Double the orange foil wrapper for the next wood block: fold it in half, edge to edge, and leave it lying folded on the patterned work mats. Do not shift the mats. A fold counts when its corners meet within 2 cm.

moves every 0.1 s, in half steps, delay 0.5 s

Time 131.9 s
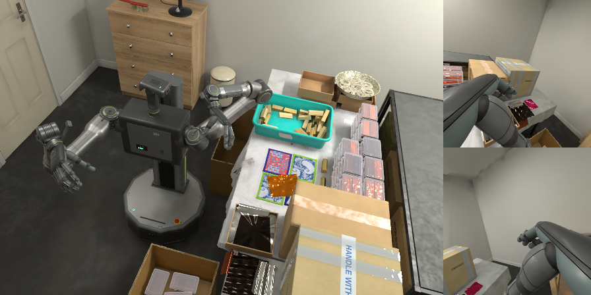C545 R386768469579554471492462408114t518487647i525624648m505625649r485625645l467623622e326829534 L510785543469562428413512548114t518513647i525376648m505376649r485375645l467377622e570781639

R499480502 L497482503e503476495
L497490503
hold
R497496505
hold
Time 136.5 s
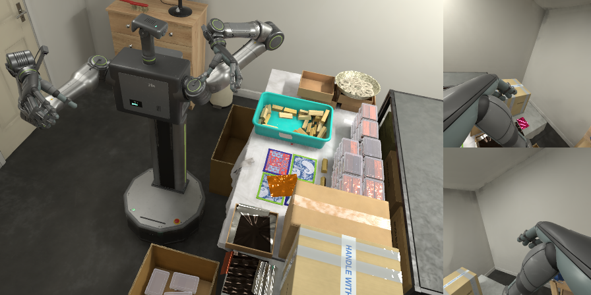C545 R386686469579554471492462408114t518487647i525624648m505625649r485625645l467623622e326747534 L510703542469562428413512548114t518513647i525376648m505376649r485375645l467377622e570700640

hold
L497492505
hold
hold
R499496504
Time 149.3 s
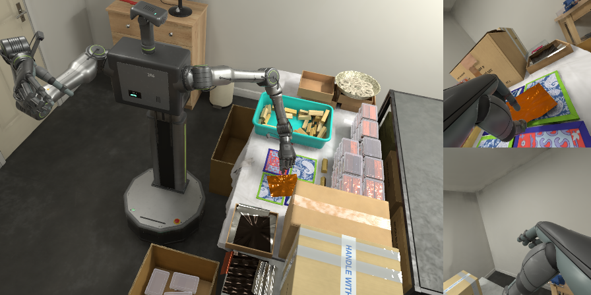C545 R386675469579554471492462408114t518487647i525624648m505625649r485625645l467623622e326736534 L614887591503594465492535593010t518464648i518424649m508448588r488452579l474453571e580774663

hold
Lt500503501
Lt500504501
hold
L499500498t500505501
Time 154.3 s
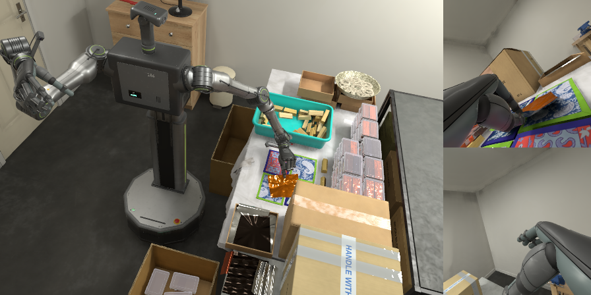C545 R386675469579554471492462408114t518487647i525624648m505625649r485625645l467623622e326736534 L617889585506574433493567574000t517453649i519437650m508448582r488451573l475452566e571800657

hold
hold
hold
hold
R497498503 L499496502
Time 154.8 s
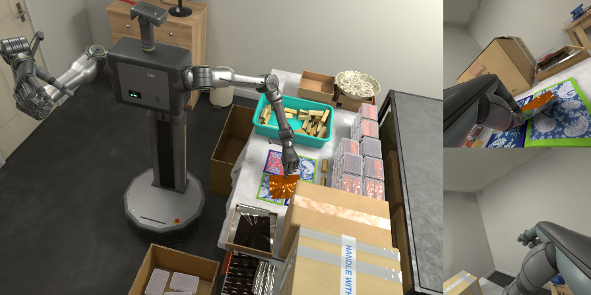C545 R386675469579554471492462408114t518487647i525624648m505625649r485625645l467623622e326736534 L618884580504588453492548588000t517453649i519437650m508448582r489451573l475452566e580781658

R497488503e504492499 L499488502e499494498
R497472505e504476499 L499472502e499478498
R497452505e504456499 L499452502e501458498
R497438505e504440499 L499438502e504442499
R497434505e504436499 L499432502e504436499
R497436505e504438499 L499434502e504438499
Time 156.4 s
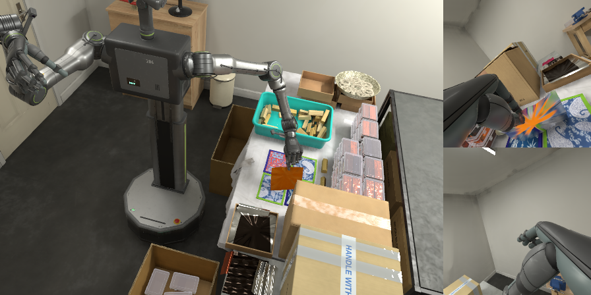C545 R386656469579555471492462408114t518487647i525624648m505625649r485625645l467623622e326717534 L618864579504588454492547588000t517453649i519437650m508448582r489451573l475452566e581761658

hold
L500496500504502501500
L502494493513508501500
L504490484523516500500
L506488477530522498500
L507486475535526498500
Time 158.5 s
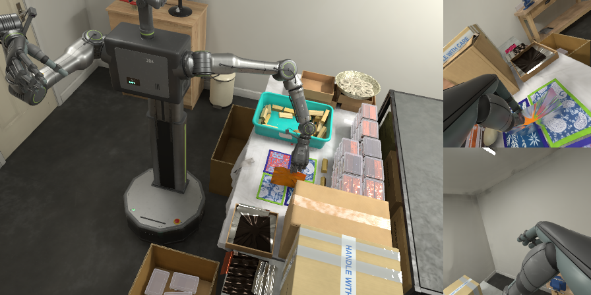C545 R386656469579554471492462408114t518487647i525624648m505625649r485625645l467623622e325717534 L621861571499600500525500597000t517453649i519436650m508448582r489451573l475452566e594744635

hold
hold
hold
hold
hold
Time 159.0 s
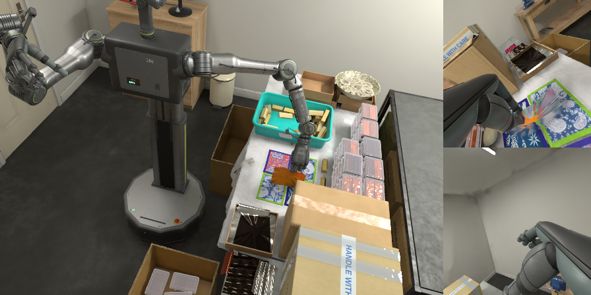C545 R386656469579554471492462408114t518487647i525624648m505625649r485625645l467623622e325717534 L620861571499600500525500597000t517453649i519436650m508448582r489451573l475452566e594744635

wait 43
L499514502504500499500
L498532501510500497500
L496538499519500494500
L497532497527500492500
L496522495533502491500
L496520495535502490500
L498522492535500490500
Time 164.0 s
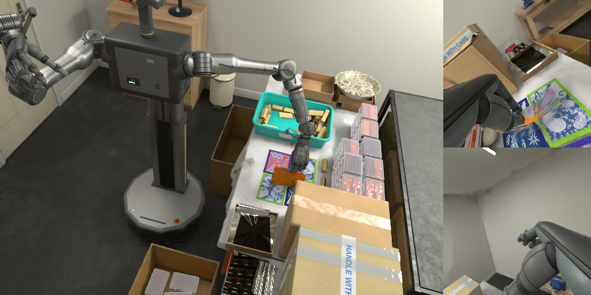C545 R386656469579554471492462408114t518487647i525624648m505625649r485625645l467623622e325717534 L620862571499600501525499597000t517453649i519436650m508448582r489451573l475452566e594744635

L498528494537500490500
L499532496537500490500
L502540501529500492500
L505548505519500493500
L507554509
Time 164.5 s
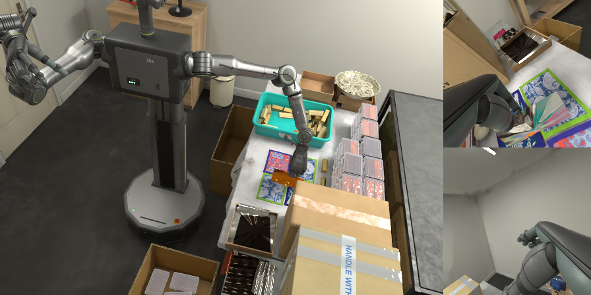C545 R386656469579555471492462408114t518487647i525624648m505625649r485625645l467623622e326717534 L620869571505598521526479594000t517453649i519436650m508448582r489451573l475452566e594750631

L505552509
R497498505 L502536508
L500518506500500500500
L499504504
hold
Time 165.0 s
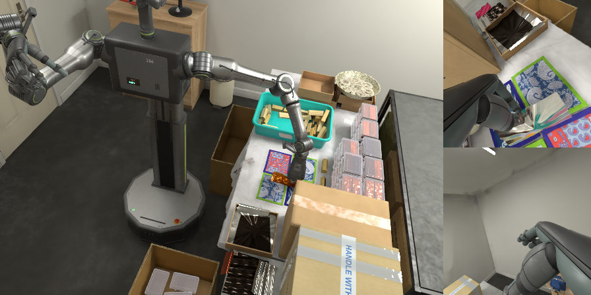C545 R386656469579555471492462408114t518487647i525624648m505625649r485625645l467623622e325717534 L621877571510591540523459588000t517453649i519436650m508448582r489451573l475452566e592759625

hold
hold
hold
hold
hold
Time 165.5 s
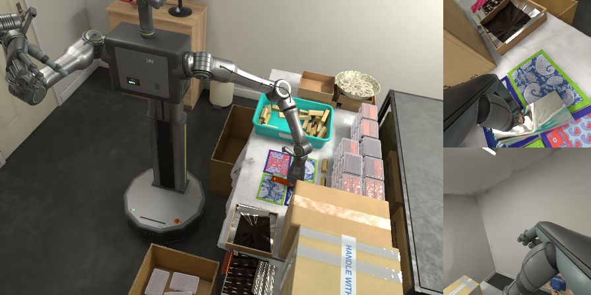C545 R386656469579554471492462408114t518487647i525624648m505625649r485625645l467623622e325717534 L622884572510591541523458588000t517453649i519436650m508448582r489451573l475452566e589768623

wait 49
L499506513500502500500
L502518522
L502528529500504500500
L501532527
L501532518
L499528511499502498500
L497520505
hold
hold
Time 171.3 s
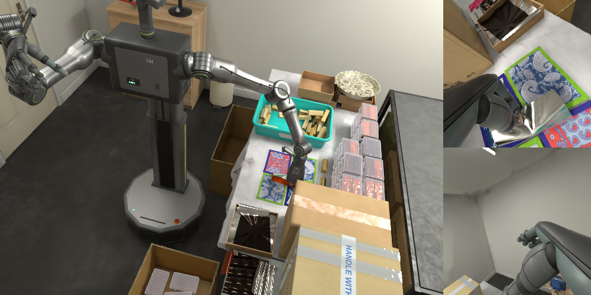C545 R386656469579554471492462408114t518487647i525624648m505625649r485625645l467623622e326717534 L622887575511591541525458587000t517453649i519436650m508448582r489451573l475452566e588770624

hold
hold
Lt501497498i501504498m500500501r500500501l500500501
Lt501504499i500496500m500500504r500500502l500500502
Lt501509499i499491499m500500506r500501506
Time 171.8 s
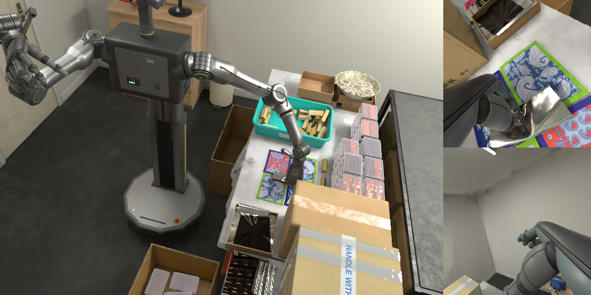C545 R386656469579554471492462408114t518487647i525624648m505625649r485625645l467623622e326717534 L622892576512591540525458587000t517453649i519436650m508448582r489451573l475452566e586775624

Lt500510500i498490500m500500505r500502504l500500502
Lt500507500i499493500r499500503l500500502
Lt500502500l500500502
hold
Ll500501501
L498496501
L498494499l501501501
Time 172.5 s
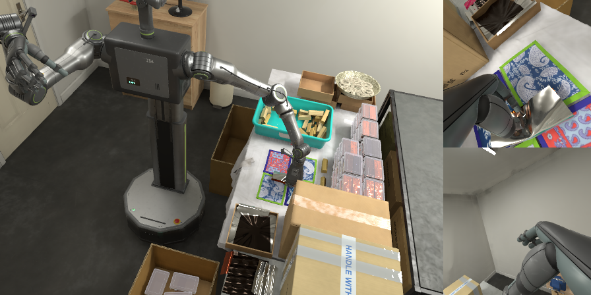C545 R386656469579554471492462408114t518487647i525624648m505625649r485625645l467623622e326717534 L622892577512591540525458587004t518460648i519429649m508448587r489452578l474452568e586775624

L496492495496500501500
L498490492492500502500
L495486489485500504500
L496478485481500506500
L494462485475500507500
L497450488473500508500
L497444497473500508500
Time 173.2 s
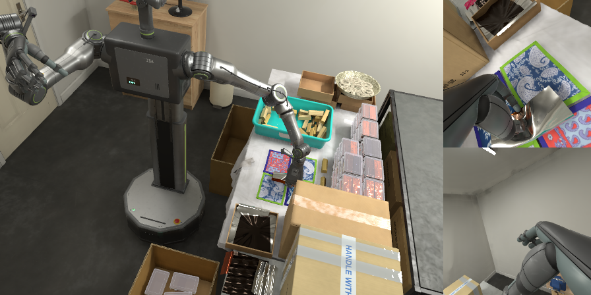C545 R386656469579554471492462408114t518487647i525624648m505625649r485625645l467623622e326717534 L622891576512591540525458587007t518462648i518427650m508448588r488452578l474453570e586775624

L500446508473498508500
L501452525473490506500
L502462543473482506500
L500476558476470503500
L501490568480464502500
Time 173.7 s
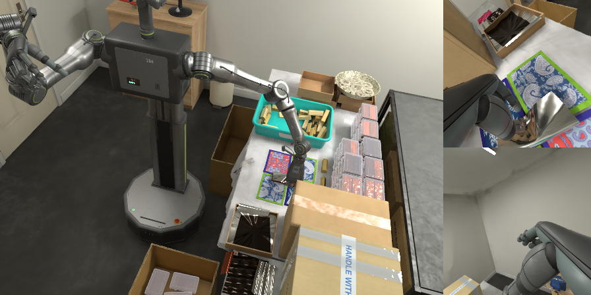C545 R386656469579554471492462408114t518487647i525624648m505625649r485625645l467623622e326717534 L621886572508596528527471592007t518462648i518427650m508448588r488452578l475453571e588770627

L498498573482460501500
L499502575484458501500
L498502573483458499500
L498504573483458499500
L498502571485460498500
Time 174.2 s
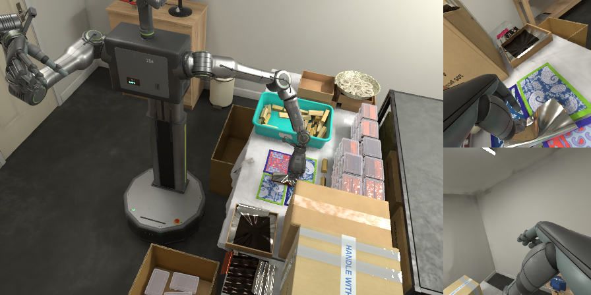C545 R386656469579554471492462408114t518487647i525624648m505625649r485625645l467623622e325717534 L621878576503599510520490597007t518462648i518427650m508448588r488452578l475453571e589760637

L499502569485462500500
L498502557487468499500
L499502546489474499500
L499500527494484500500
hold
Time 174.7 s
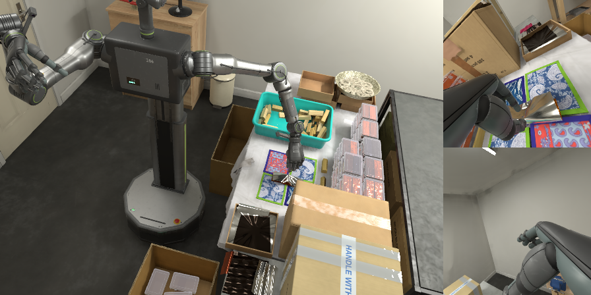C545 R386656469579554471492462408114t518487647i525624648m505625649r485625645l467623622e326717534 L621878590501600498491502600007t518462648i518427650m508448588r488452578l475453571e585757651

hold
hold
hold
hold
Lt505498500i499494501m500500502
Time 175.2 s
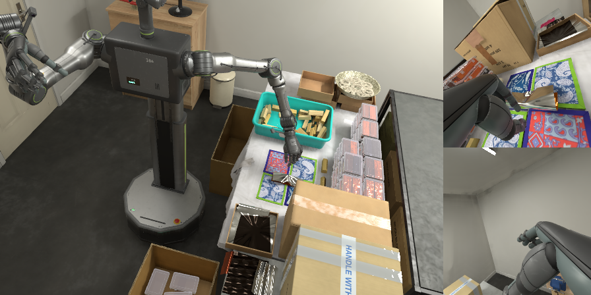C545 R386656469579554471492462408114t518487647i525624648m505625649r485625645l467623622e326717534 L622879601503599490469510595007t518462648i518427650m508448588r488452578l475453571e580758661

Lt532484496i499474501m499498521r500501508l500500502
Lt554463482i504434490m496468553r499492538l500501516
Lt553444463i510418472m495407552r494444563l491475548
Lt524436450i509439472m498376510r492391539l480425544
Lt495448456i510471480m502410485r493392502l477408516
Lt486472477i506491492m503463480l485427483
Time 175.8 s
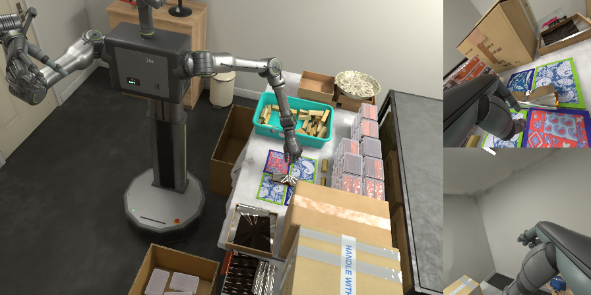C545 R386656469579554471492462408114t518487647i525624648m505625649r485625645l467623622e326717534 L622879601503599490468511594007t519462648i518426650m508448588r488452578l475453571e580758661

Lt490490492i504493493m501489489
Lt494496499i501494493m500493492r499490490l500491491
L499510502498500499500l501497496
L498532501495500497500
L498560499491500496500t501500500
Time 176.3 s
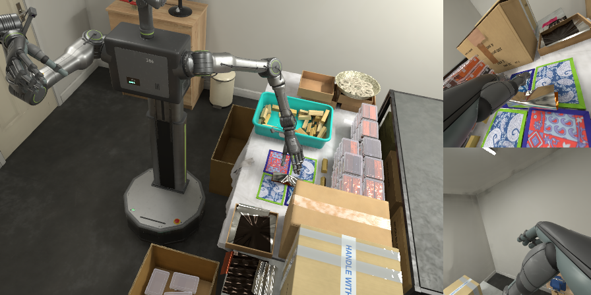C545 R386656469579554471492462408114t518487647i525624648m505625649r485625645l467623622e326717534 L622879601502599490468511594037t579388597i528337624m504330633r480354636l456387623e580758661

L499584498488500495500t501500499
L500596500488498493500t500500499
L501596502490498495500t501500499
L499584504493500496500t498499500
L500572506t497499500
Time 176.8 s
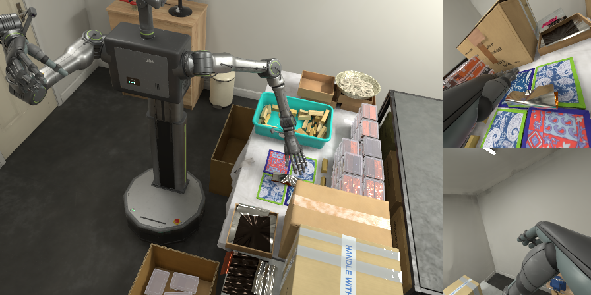C545 R386656469579554471492462408114t518487647i525624648m505625649r485625645l467623622e326717534 L622880601503599489468512594035t566377589i532329615m505318621r479328617l453354601e579760661

L500556508t498499500
L500544506
L500528506
L499516504t501500500
L499492504t502501500
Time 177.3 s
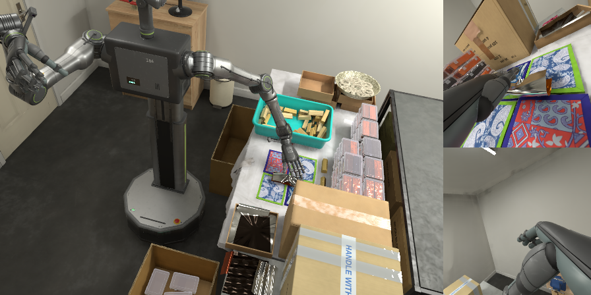C545 R386656469579555471492462408114t518487647i525624648m505625649r485625645l467623622e326717534 L622899600506598481469520593035t568377588i532329615m505318621r479328616l453354601e570783655

L499460502
L481442507
L449442517t499500500
L415456524t498500500
L392472529
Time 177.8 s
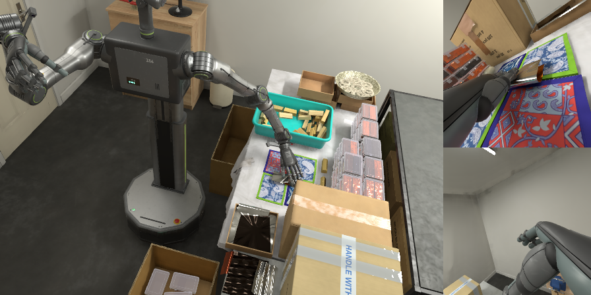C545 R386656469579555471492462408114t518487647i525624648m505625649r485625645l467623622e326717534 L623908601506598480469521593035t566376588i532329615m505318621r479328616l453354601e566794647

L388484530
L399492527
L424496520
L455498511
L481498506t500499500
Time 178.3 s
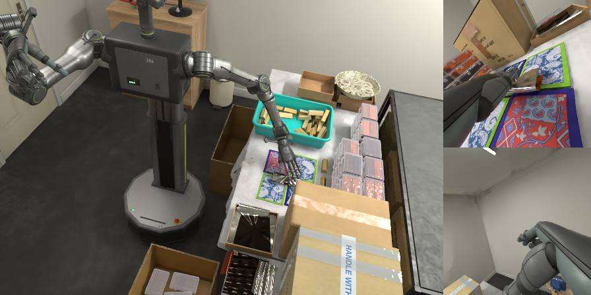C545 R386656469579554471492462408114t518487647i525624648m505625649r485625645l467623622e326717534 L617899603507598481469520593035t567377588i531329615m505318621r479328616l453354601e568782660

hold
hold
hold
L499508504t501501500
L497518505
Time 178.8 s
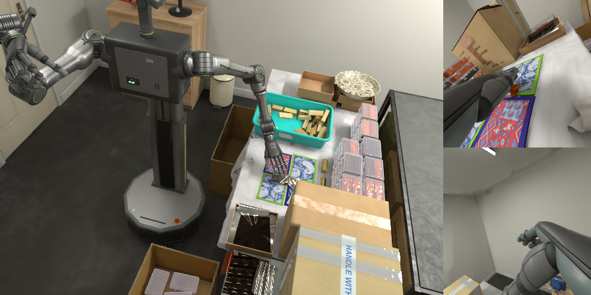C545 R386656469579554471492462408114t518487647i525624648m505625649r485625645l467623622e326717534 L598898608507598481469521593035t566377588i531329615m505318621r479328616l453354601e562778673

L498526507t500500501
L498528509
L499524511
L500522515
L501518516
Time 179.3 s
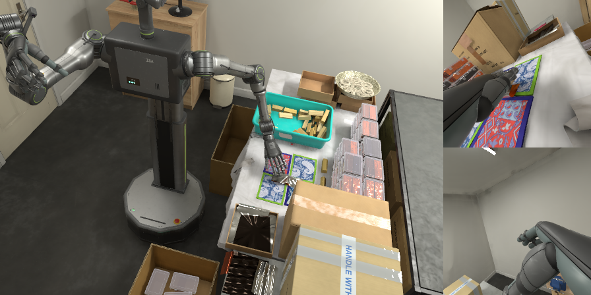C545 R386656469579554471492462408114t518487647i525624648m505625649r485625645l467623622e326717534 L598898608507598480469521593035t566376588i531329615m505318621r479328616l453354601e561778673

L501516516
L500514515
L501514510
L500512506
L499512504
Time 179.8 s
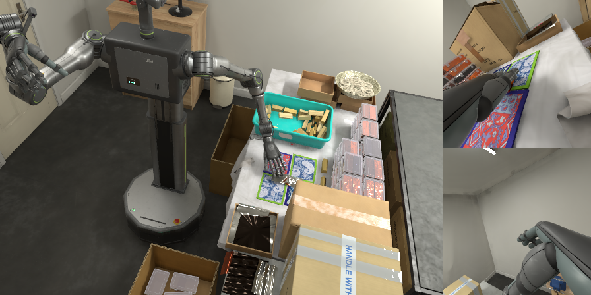C545 R386656469579555471492462408114t518487647i525624648m505625649r485625645l467623622e326717534 L598903610506598480469521593035t566376589i531329615m505318621r479328616l453354601e559783671

hold
hold
hold
hold
L501476502
